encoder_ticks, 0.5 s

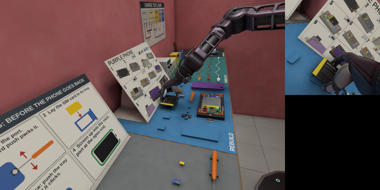R joints 26 92 -55 90 47 -51 89, 372 -596 839, 1 -1 -100, 43 -90 2, 62, tips 13 5 105, 19 82 107, 5 78 105, -8 34 49, -18 33 44. Torso joints 637. Base. Camera 828 -134 1201, -49 -75 -45, -79 60 -12
2346,3094,1419,3067,2587,1472,3056,62,13,5,105,19,82,107,5,78,105,-8,34,49,-18,33,44,637,0,0,2048

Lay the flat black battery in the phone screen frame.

2317,3208,1351,3265,2510,1493,3239,47,13,14,105,19,82,107,5,71,105,-8,34,48,-18,34,43,637,0,0,2048
